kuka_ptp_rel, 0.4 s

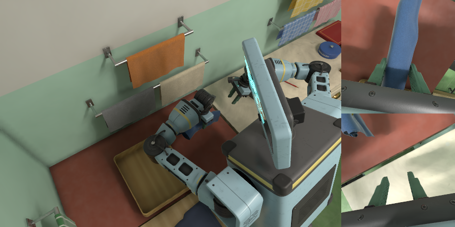R joints 88 64 -75 117 85 -70 -19, 447 -251 110, 11 33 -94, 94 -35 -1, 40. L joints 99 15 -81 103 -101 98 -6, 425 10 142, -1 0 -100, -100 2 1, 45. Torso joints 446. Base. Camera -16 511 1220, 45 -32 -83, -61 -79 -3

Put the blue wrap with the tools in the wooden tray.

L: GRIP(40.6)
